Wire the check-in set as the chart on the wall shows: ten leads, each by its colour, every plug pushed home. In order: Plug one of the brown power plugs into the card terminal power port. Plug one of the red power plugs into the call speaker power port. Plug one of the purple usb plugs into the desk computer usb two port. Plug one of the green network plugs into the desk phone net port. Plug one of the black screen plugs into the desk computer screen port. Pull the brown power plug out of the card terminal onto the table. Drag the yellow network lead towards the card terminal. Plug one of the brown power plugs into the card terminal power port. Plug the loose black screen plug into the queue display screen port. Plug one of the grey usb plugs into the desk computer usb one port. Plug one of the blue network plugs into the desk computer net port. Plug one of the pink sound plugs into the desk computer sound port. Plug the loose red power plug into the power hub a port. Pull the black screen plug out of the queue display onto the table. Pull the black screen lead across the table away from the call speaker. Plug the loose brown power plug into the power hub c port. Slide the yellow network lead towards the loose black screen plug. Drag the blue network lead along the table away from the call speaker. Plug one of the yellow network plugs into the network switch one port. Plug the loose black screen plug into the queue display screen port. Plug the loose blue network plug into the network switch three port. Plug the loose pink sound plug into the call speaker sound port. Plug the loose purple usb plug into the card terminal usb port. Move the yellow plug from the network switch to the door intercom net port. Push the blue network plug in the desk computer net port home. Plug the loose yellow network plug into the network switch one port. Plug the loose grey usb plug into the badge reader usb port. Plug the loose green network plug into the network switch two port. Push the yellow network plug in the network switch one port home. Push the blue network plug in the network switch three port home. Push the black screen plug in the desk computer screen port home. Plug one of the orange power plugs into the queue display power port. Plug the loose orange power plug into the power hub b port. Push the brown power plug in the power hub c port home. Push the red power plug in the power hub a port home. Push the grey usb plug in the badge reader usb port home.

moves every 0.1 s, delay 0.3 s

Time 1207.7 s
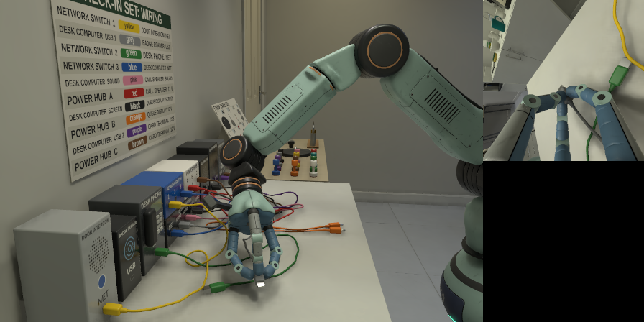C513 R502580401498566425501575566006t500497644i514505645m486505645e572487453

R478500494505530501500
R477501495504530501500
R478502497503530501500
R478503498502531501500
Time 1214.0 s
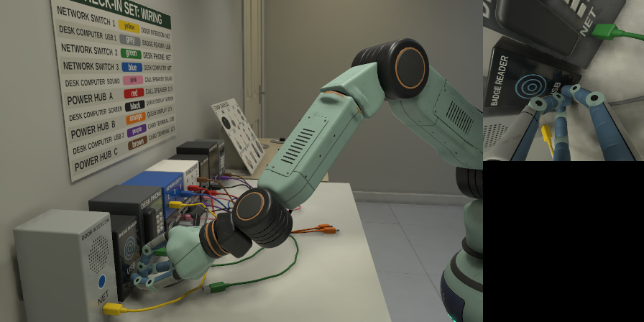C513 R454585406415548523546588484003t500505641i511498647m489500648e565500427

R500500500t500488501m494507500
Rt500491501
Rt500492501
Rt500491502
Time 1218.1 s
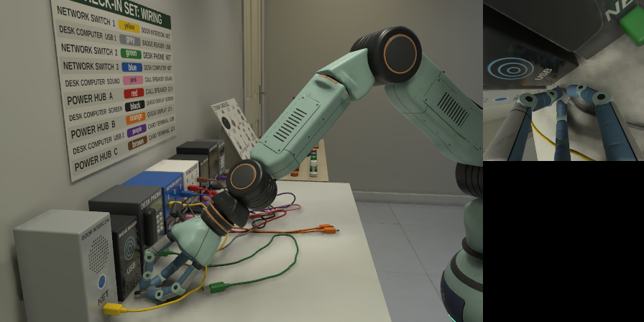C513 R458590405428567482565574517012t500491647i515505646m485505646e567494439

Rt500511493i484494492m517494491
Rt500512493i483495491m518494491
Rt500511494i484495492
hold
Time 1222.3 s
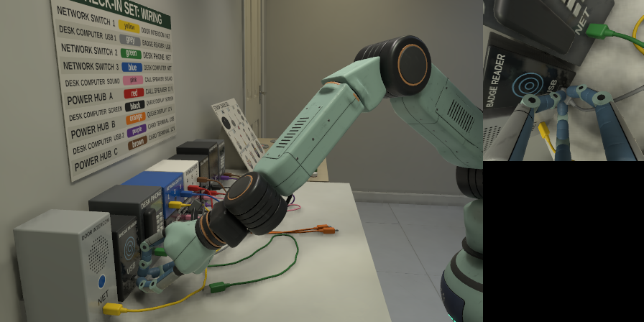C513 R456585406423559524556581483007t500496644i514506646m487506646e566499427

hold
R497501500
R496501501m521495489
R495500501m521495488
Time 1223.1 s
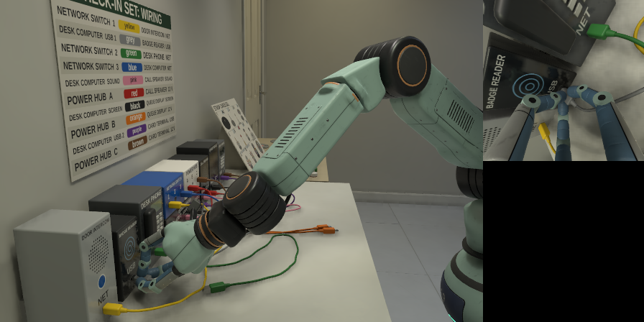C513 R455585406423559524556581483007t500497644i515507646m487507646e566500427

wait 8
R495501501t500502499i474492484m525492484
R493501502t500506496i469489478m530489479
R491500502t500507496i468489477m530489478
R491500502i470490480m529489480
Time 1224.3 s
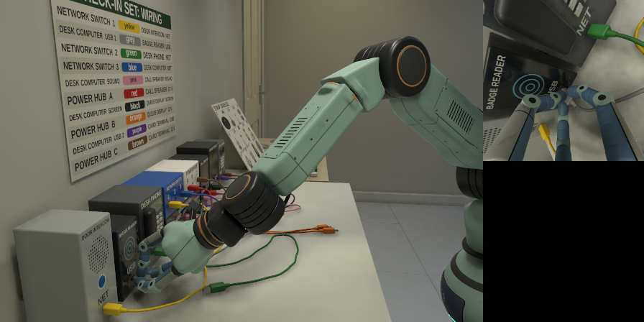C513 R455585406423559524556581483007t500497644i514507646m487507646e566500427

R491501502t501505498
R492502502i469491480
Rt501504498
R494502501t500512492i474487484m524485483
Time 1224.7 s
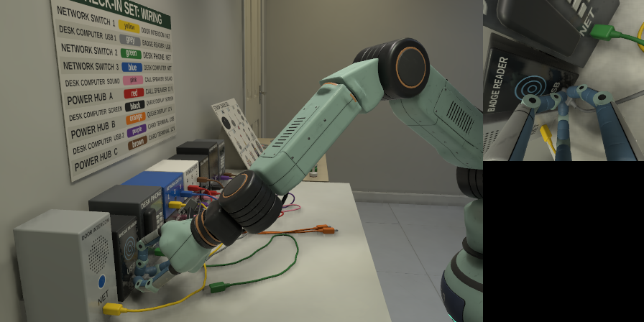C513 R453585406423559524556581483005t500498643i514506645m488507645e565501427

R497502501
R499502500
R499502501m525486483
Rt500512491
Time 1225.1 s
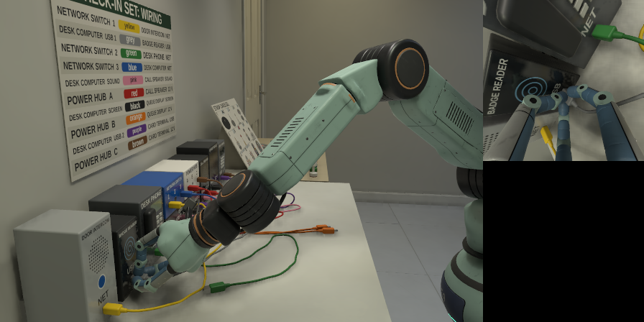C513 R453585406423559524556581483005t500499643i515506645m488507645e565500427

hold
hold
R500500500
hold
Rt500512492i473490483
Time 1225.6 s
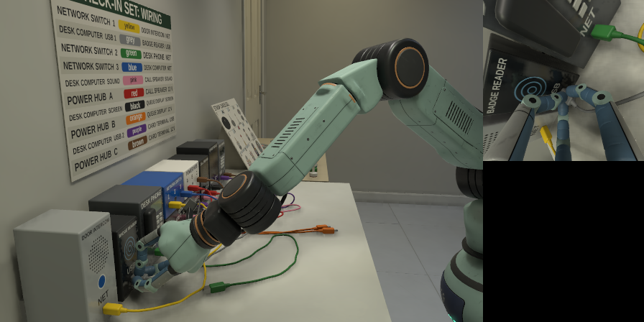C513 R453585406423559524556581483005t500499642i515505645m488506645e565500427

hold
R499501500t500507496i483494491m516492491
Rt500501499i497499499m503498499
Rt500498500i501501500m499501500
Rt500496500i503502500m497502500
Rt500488501i506504500m493504500
R499501501t500480503i509508500m490506500
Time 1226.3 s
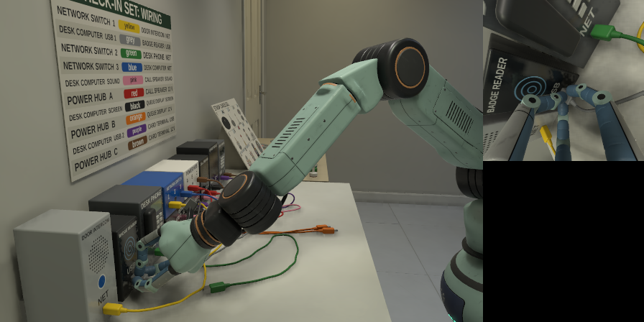C513 R454585406423559524556581483008t500497643i516505646m486507646e565500427

Rt500484503i506506500m494504500
Rt500489503i500503500m498502500
R499499500t500489504
R499499500t500488505m501500501
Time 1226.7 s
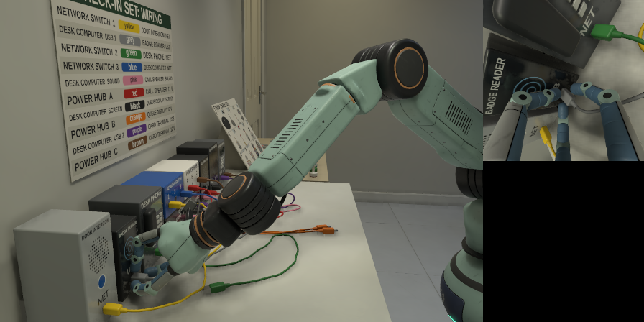C513 R454585406423559524556581483029t500485643i524512646m478512646e565500427

R500499500t500486505
R502499500t500485505
R504497500t500484505i499500501
R507495499t500485505
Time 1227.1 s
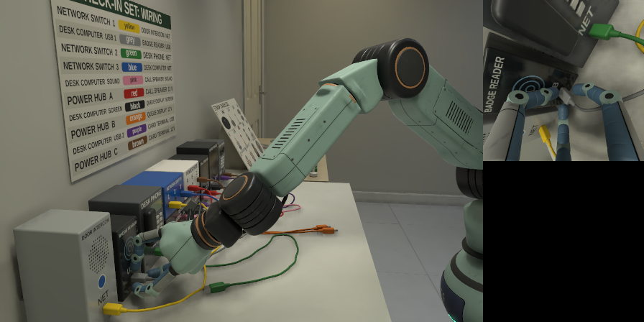C513 R454585406423559524556581483029t500482644i521512646m479512647e565500427

R510492499
R512489498
R516486497500499500500t500504498i498499499m502499499
R524484497500496500500t500514496i493496497m507496497
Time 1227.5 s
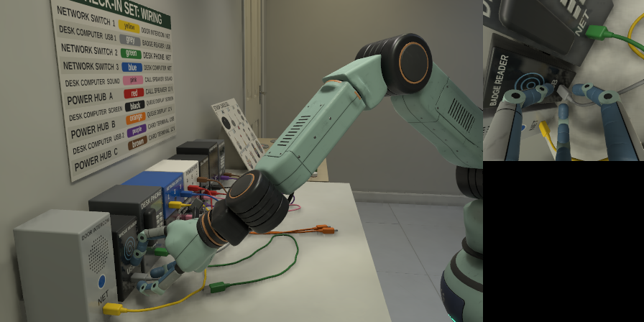C513 R458583406423559524556581483038t500469649i521512647m479512647e567497427

R531484499500491500500t500509498i499499500m502499500
R538487503500486499500t500506498i496498499m504498499
R542491506500483499500t500501500i502501501m498501501
R543495508500482500500
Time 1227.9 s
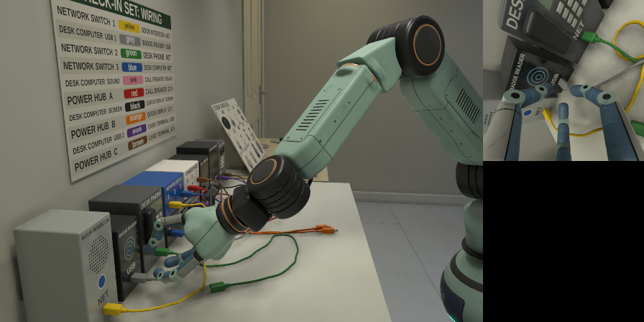C513 R467577404421558518557581487026t500477646i517510645m483510645e575488431

R540499509500483499500
R535501509500484499500
R529503509500486499500
R523504507499489499500
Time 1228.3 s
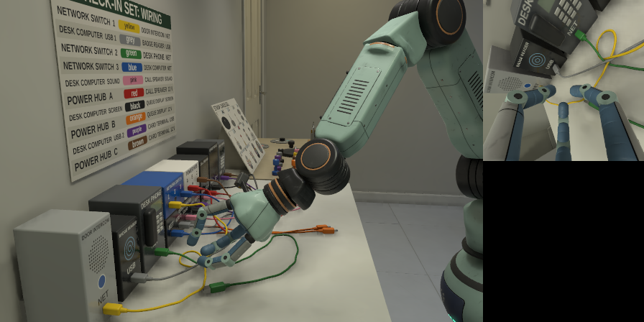C513 R487574407419558495558581504028t500478646i518511646m482511646e588476441

R517505505499491499500
R512507504500493500500
R507509503500495500500
R501511501500496500500
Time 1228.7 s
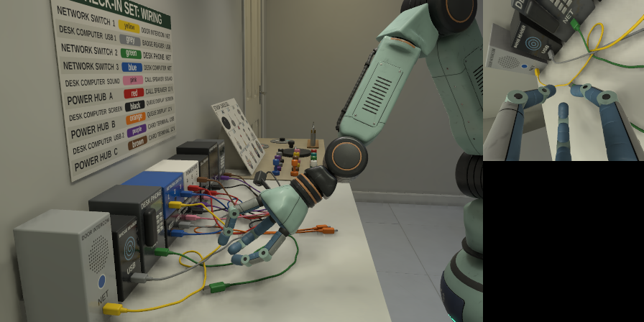C513 R496575409421559483557581512028t500478646i519511646m481511646e594472446

R498511500
R499506500500499500500
hold
hold
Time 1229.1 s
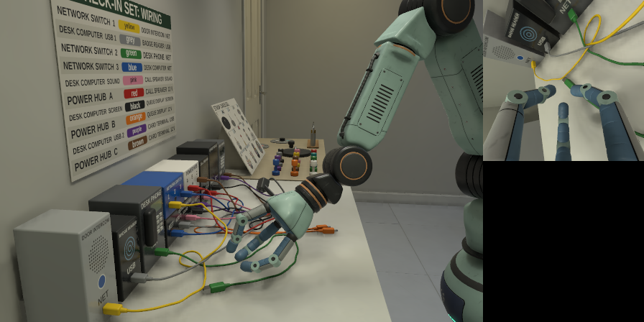C513 R497580410422559478556581516028t500478646i519511646m481511646e592473447

hold
R493507497500501499500
R487514495500502499500
R485516495500502500500
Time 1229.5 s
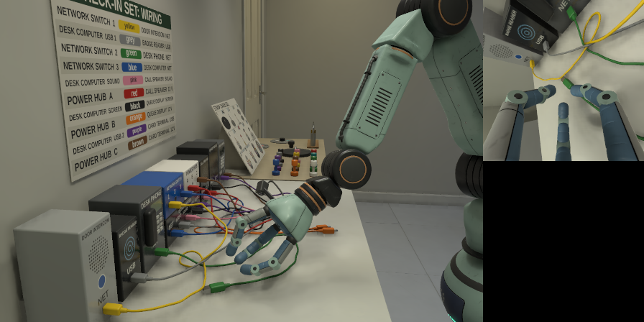C513 R498580410422559478556581516028t500478646i519511646m481511646e592473447

R487514496500502500500
R489511497500502500500
R492508497
R493505498
